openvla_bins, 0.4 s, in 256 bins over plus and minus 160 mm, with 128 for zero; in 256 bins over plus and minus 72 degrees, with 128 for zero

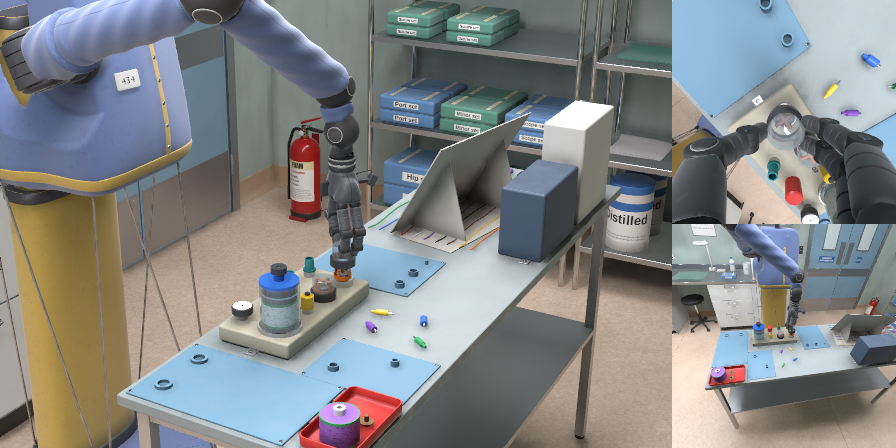R 14 43 2396, 1 93 38, 37 35 -86, 38, tips 0 -30 176, 15 31 178, -15 30 178. Base. Camera 1052, 0 -92 -38

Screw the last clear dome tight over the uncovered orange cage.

127 135 130 128 128 128 40 128 128 128 128 128 128 128 128 128 128 128 128
